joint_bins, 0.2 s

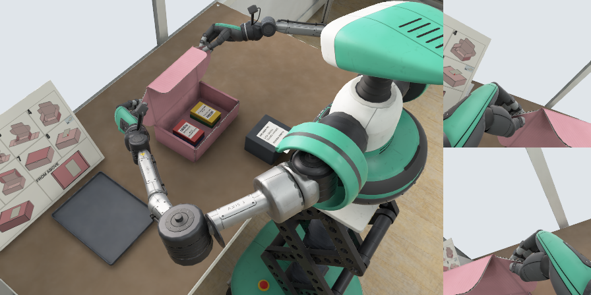R joints 42 53 -48 96 82 -20 55, 595 -128 201, 19 91 -37, 98 -21 0, 0, tips 15 41 125, 21 54 125, 4 53 126, -12 53 121, -28 50 109. L joints 79 67 -96 99 -9 2 165, 586 185 201, 25 -89 -39, -96 -27 -1, 0, tips 15 -38 124, 21 -51 126, 4 -51 125, -13 -49 122, -28 -49 109. Torso joints 331. Base. Camera -107 746 1164, 34 -49 -80, -80 -60 3

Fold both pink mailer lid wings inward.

101 122 153 151 32 117 213 0 128 128 128 128 128 128 128 128 128 128 128 128 128 128 128 106 134 151 151 168 93 87 0 128 128 128 128 128 128 128 128 128 128 128 128 128 128 128 128 128 128 128
